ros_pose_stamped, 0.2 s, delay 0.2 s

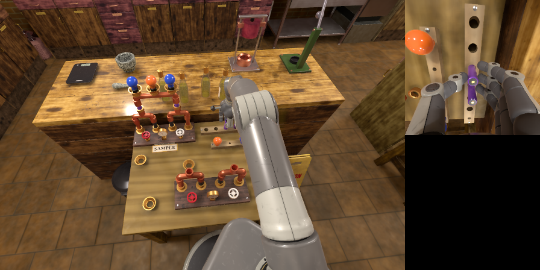R 642 433 91, 5 4 -100, 79 61 7, 20, tips 0 -22 176, 30 19 178, 0 21 179, -30 19 178. Base. Head 32 55. Camera 1 195 922, 48 30 -82, 53 -85 0
pose: {position: {x: 0.6419, y: 0.4331, z: 0.0911}, orientation: {x: 0.439, y: 0.898, z: 0.032, w: 0.014}}
gripper: {position: 0.0198}
thumb: {thumb_x: 0.0000, thumb_y: -0.0222, thumb_z: 0.1760}
index: {index_x: 0.0303, index_y: 0.0188, index_z: 0.1783}
middle: {middle_x: 0.0000, middle_y: 0.0209, middle_z: 0.1786}
ring: {ring_x: -0.0303, ring_y: 0.0187, ring_z: 0.1783}
base: {forward: 0.0000, left: 0.0000, turn_left: 0.000}
head: {pan: 0.563, tilt: 0.965}

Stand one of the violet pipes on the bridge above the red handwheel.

pose: {position: {x: 0.6431, y: 0.4316, z: 0.0909}, orientation: {x: 0.439, y: 0.898, z: 0.033, w: 0.013}}
gripper: {position: 0.0020}
thumb: {thumb_x: 0.0000, thumb_y: 0.0052, thumb_z: 0.1623}
index: {index_x: 0.0303, index_y: 0.0052, index_z: 0.1722}
middle: {middle_x: 0.0000, middle_y: 0.0051, middle_z: 0.1720}
ring: {ring_x: -0.0303, ring_y: 0.0051, ring_z: 0.1722}
head: {pan: 0.561, tilt: 0.965}
